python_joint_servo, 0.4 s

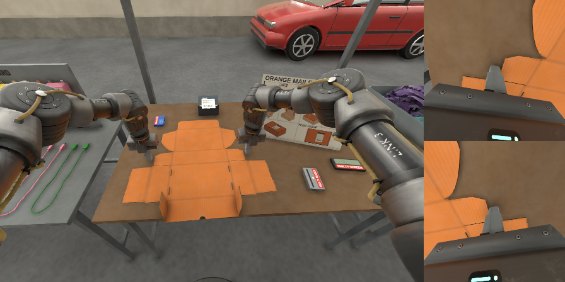R joints 94 13 -127 61 -59 20 -38, 645 -222 27, 0 0 -100, 0 -100 0, 0. L joints 94 12 -129 59 -58 22 -38, 649 222 25, 0 0 -100, -1 -100 0, 0. Torso joints 693. Base. Camera 132 -8 612, 71 -7 -70, -9 -100 0
right.servo_j([1.648, 0.224, -2.222, 1.065, -1.030, 0.357, -0.657])
right.gripper.move(0.000)
left.servo_j([1.646, 0.209, -2.246, 1.036, -1.015, 0.385, -0.669])
left.gripper.move(0.000)
torso.move(0.693)
base.move(0.000, 0.000, 0.000)

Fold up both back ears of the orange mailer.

right.servo_j([1.648, 0.224, -2.221, 1.068, -1.029, 0.354, -0.655])
right.gripper.move(0.001)
left.servo_j([1.644, 0.209, -2.246, 1.038, -1.013, 0.382, -0.668])
